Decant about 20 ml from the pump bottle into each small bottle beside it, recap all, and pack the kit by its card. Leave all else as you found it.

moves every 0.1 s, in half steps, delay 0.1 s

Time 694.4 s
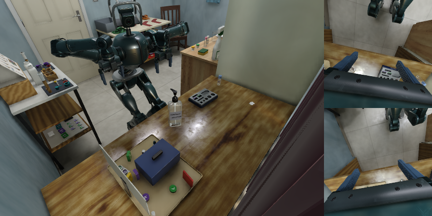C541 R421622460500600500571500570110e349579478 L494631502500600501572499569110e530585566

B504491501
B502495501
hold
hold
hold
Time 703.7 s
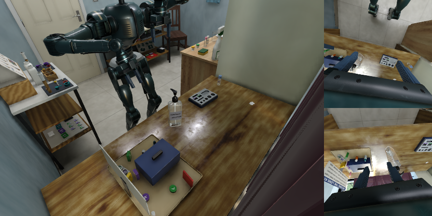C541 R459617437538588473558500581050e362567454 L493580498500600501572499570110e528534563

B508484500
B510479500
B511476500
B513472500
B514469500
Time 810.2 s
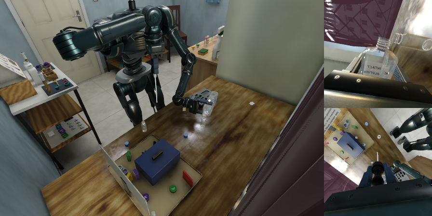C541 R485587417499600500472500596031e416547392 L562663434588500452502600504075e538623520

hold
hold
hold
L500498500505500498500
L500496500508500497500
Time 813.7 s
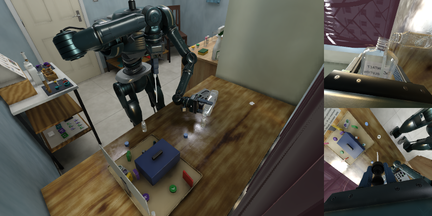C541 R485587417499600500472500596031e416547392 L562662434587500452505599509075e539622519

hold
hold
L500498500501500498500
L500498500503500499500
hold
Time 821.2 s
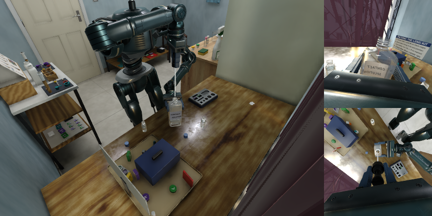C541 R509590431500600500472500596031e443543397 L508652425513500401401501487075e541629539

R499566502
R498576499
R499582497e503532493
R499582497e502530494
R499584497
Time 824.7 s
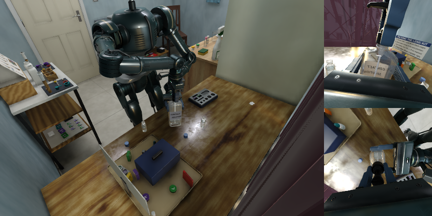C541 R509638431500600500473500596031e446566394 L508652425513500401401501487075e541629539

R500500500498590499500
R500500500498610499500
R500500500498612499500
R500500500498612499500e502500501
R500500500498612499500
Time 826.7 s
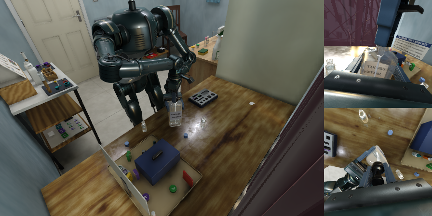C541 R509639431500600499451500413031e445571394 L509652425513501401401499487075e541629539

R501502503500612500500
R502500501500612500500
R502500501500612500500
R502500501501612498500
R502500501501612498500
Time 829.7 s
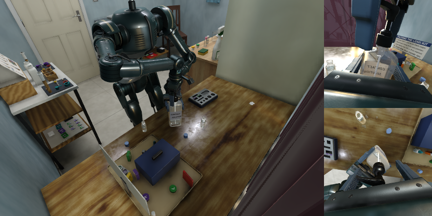C541 R509639431499600500488500401098e445571394 L508652425513500401401501487075e541629539

R500500500502394501500
R500500500502394501500e502492501
R500500500502394501500
R500500500501392498500
R500500500501394498500
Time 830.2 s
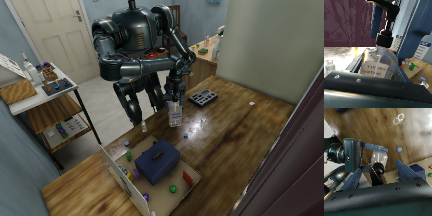C541 R509639431500600500568500427098e445570394 L508652425513501401401501487075e541628539

R500498500502394501500
R500500500501394503500
R500500500502392501500
R500500500502394501500e501488498
R498500499502394501500
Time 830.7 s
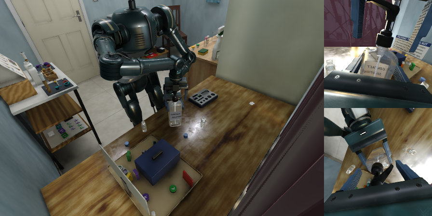C541 R509639431500600501599500514098e446569394 L508652425513501401401501487075e541628539

R500500500500392500500
R500498500500394500500
R500500500502392501500
R500500500502392501500
R500500500502394501500e502492501
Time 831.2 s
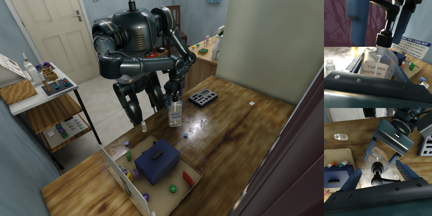C541 R509639431500600500544500590098e446568394 L508652425513501401401500487075e541629539

R500500500500402500500
R502500501500438500500
R500502500500474500500
hold
R500500500500500500460
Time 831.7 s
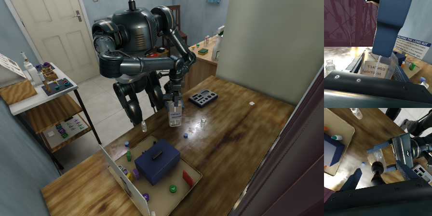C541 R509639431500600500498500600098e446567394 L508652425513501401401501487075e541629539

R500500500500502500460
R500500500500502500460
R500500500500500500460
R500500500500500500460
R500500500500500500460
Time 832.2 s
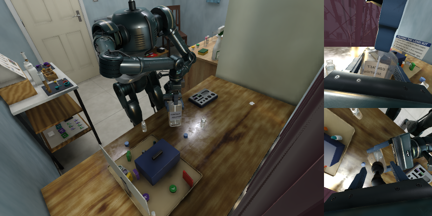C541 R509639431500600500499500600054e446567394 L508652425513501401401501487075e541629539

R500500500500500500467
hold
hold
hold
hold
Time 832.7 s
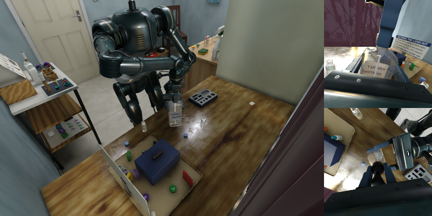C541 R509639431500600500498500600031e446567394 L508652425513501401401501487075e541629539

hold
R500500500500542500500
R500500500500584500500
R500500500500604500500
R499500502500606500500
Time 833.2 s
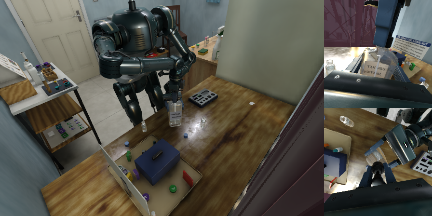C541 R509639431500600500544500590031e446568394 L508652425513500401401500487075e541629539

R499500502498606499500e502498501
R499500502498606499500
R499500502500604500500
R500500500500606500500
R501500503500606500500
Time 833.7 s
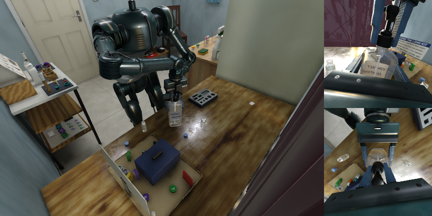C541 R509639431500600500599500516031e445569394 L508652425513500401401500487075e541629539

R501500503499606502500
R501500503499606502500e506502502
R499500502500606500500
R499500502500606500500
R501500503500606500500
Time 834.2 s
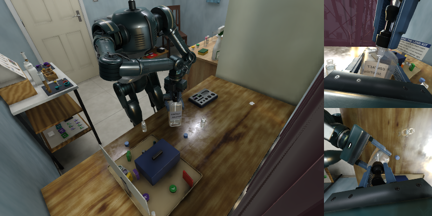C541 R509639431501600500570500429031e445570394 L509652425513500401401499487075e541629539

R501500503499606502500e506502502
R501500503499606502500
R502500501500606500500
R502500501500602500500
R502500501500584500500e504502501
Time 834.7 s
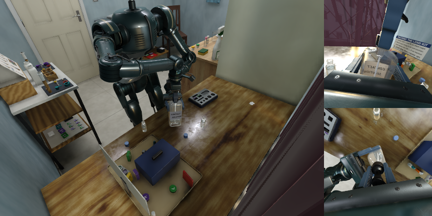C541 R509639431500600500484500401031e445571394 L509652425513501401401499487075e541628539

R502500501500566500500
R502500501500556500500
R502500501502556501500
R502500501502556501500
R502500501500554500500
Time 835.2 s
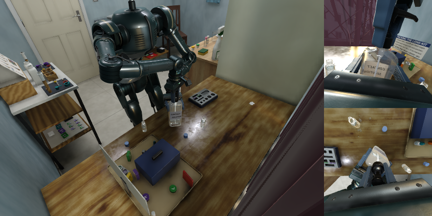C541 R509639431500600500433500426031e445572394 L508652425511501401401499489075e542628539

R500500500500500500500 L500500500500500500500
hold
hold
hold
hold
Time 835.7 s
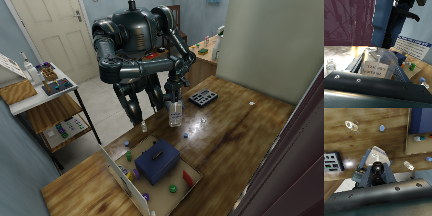C541 R509639431501600500435500424031e444573394 L509652425513501401401500487075e541629539

R500500500500496500529 L498500499500504500525
hold
hold
hold
hold
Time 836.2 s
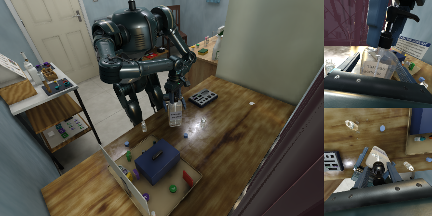C541 R509639431501600500436500423058e444573394 L508652425512501401401500488100e542628539

hold
hold
R500480500 L499498519
R500448500 L495498547
R500420500 L491496569
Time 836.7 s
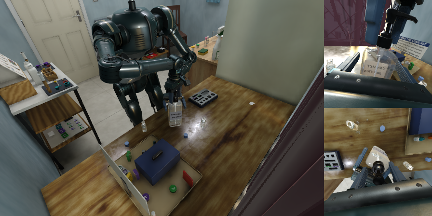C541 R509635431501600500436500423060e444570393 L508652429511501401401500489100e543628543

R500408500 L489488579
R500408500 L491462563
R500412500 L495428536
R500418500 L498400512e529474507
R500420500 L499390502e533470493
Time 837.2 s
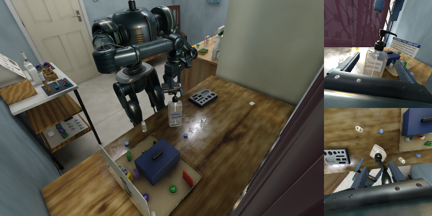C541 R509612431501600500436500423060e443560393 L506639442511501401401499489100e548625553

R503420499 L503392499e532470484
R503422497 L508396497500500500487e531470480
R508456486499476502500 L537420488501488503500e524474475
R514510473501438503497 L578460474507468505475
R519556462502412501500e500528496 L610494463510454506500
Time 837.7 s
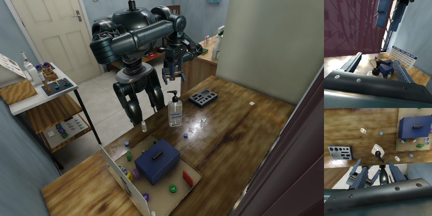C541 R510599428500600500453500412058e444555394 L514617440521504402402498479080e555618548

R520574458502404501500 L622510461513452505482
R519580456500402500500 L616520465511454504500
R520582458500402500496 L603536471511456504500
R521582457500402500500 L574560479507468505500
R521580457500402500500 L541582488504484501500
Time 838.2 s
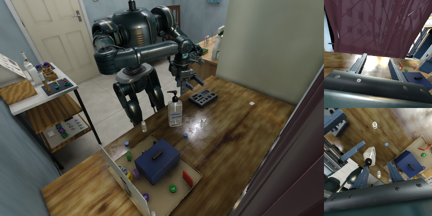C541 R516621416499600500545500411053e445565394 L543627431557515419418498443062e552620539

R520582458500402500500 L517598496
R522580459501402498497 L503600499500500500500
R519582460500402500500 L500604500e475522503
R518582464500404500500 L497604501e475520499
R514588473500426500500 L500602500
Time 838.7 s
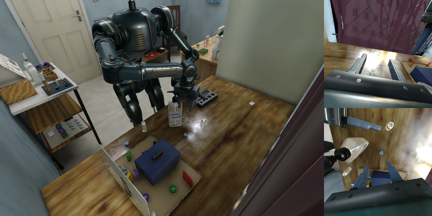C541 R521640407500600500595500468050e448575395 L543650430557515419419499442062e545626540

R507596481500464500500 L500602500
R504602491 L500598500
R501604496 L499588502
R500600500499500497500 L499562502
R500590500 L499528502
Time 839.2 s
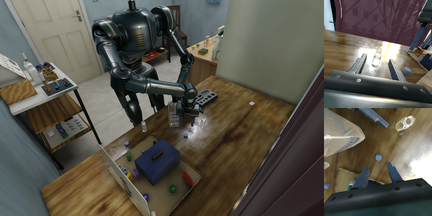C541 R522669404500600500599500483050e451588399 L543674431557514419418499442062e537631537

R500564500 L500506500
R500528500
hold
hold
R500510500 L507502488501500498500
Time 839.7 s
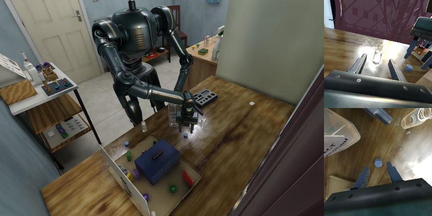C541 R522675404501600500599499483050e452592401 L543674431557515419418499442062e536631537

R501522498501500503500 L514504475
R501532498 L519504467
R501532498500500500500 L523506468
R500532500 L523506468
R500530500 L521504472
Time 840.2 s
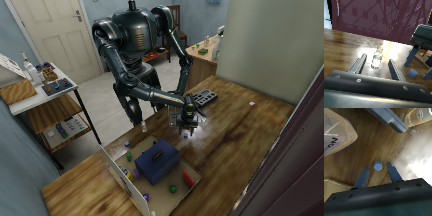C541 R522682404500600500599500483050e454596404 L548676423557514419418500442062e535630530

R500518500 L511502483
hold
L500500500
R500500500500500500468 L502500501501500498460
L502500501501500498460
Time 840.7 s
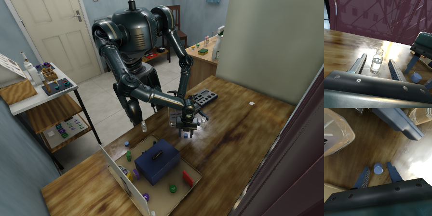C541 R522685404500600500599500483047e455597405 L550676421557514419418500442062e534630528

L500500500500500500460
hold
hold
hold
hold
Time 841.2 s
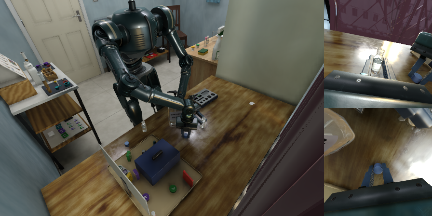C541 R522685404500600500599500483023e455597405 L550676421557514419418500442026e534630528

hold
L500500500500500500495
hold
hold
hold
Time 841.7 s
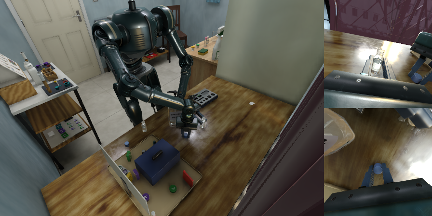C541 R522685404500600500599500483023e455597405 L550676421557514419418500442026e534630528

hold
R500470500
R502440501
R506420502
R510420508500494500500
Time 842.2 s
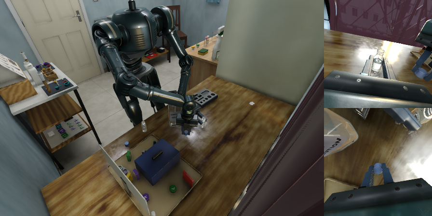C541 R523672404500600500599500484023e453592401 L550676421557514419418500442026e534630528

R525438518500462500500
R541462528501426503500
R552478537501406503500
R555484540500402500500
R556484543500402500500
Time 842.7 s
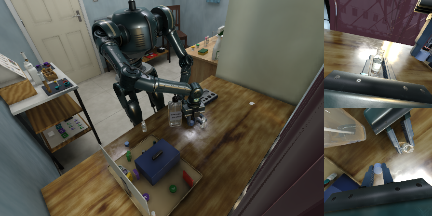C541 R533664412500600500590500544023e462587405 L550676421557514419418500442026e534630528

R558484544500402500500
R559484542500402500500
R555488540500406500500
R545506534500424500500
R531524525500446500500
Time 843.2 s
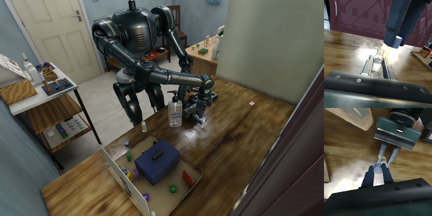C541 R547662422500600500530500596023e475586416 L550676421557514419418500442026e534630528

R517522513500470500500
R506510502
hold
hold
hold
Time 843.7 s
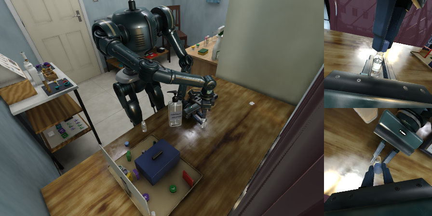C541 R549665424500600500517500599023e477588419 L550676421557514419418500442026e534630528

R501500496
R504500495
R503504497
R502508501
R500512500
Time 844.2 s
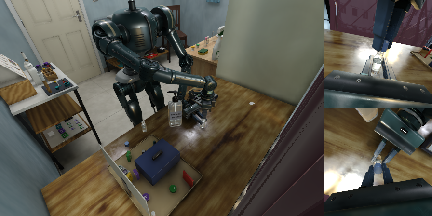C541 R550666423500600500517500599023e478588420 L550676421557514419418500442026e534630528

R500512500
R500500500
hold
hold
hold
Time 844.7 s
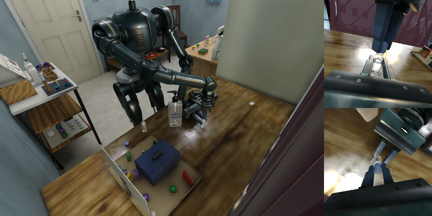C541 R550666423500600500517500599023e478588420 L550676421557514419418500442026e534630528

hold
hold
hold
R500502500
R500504500
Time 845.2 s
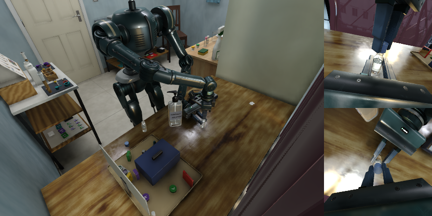C541 R550666423500600500517500599023e478588420 L550676421557514419418500442026e534630528

R500506500
R500508500
hold
hold
R498508499
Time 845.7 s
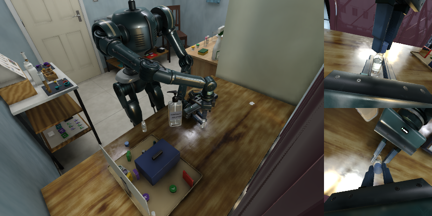C541 R550666423500600500517500599023e478589420 L550676421557514419418500442026e534630528

R497506501
R499506502
R502506501
R501506498
hold
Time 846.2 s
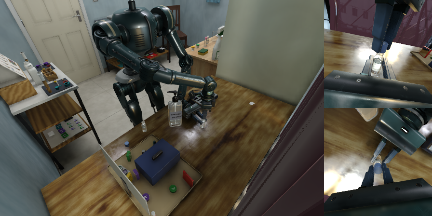C541 R550666423500600500517500599023e478589420 L550676421557514419418500442026e534630528

R496508499
R494506498
hold
R494508498
R494508500
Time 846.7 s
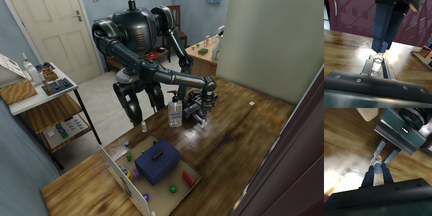C541 R550666423501600500517500599023e478588420 L550676421557514419418500442026e534630528

R495508502
hold
R494508504
R496508505
R499508504
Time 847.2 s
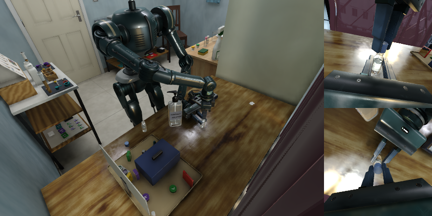C541 R550666423501600499517501599023e477588419 L550676421557514419418500442026e534630528

R500508504
hold
R503508503
hold
R502506501
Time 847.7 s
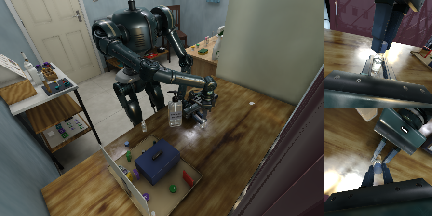C541 R550666423500600499517501599023e479589421 L550676421557515419418500442026e534630528

R501508498
R500506496
R498506495
R497508492
R495508492
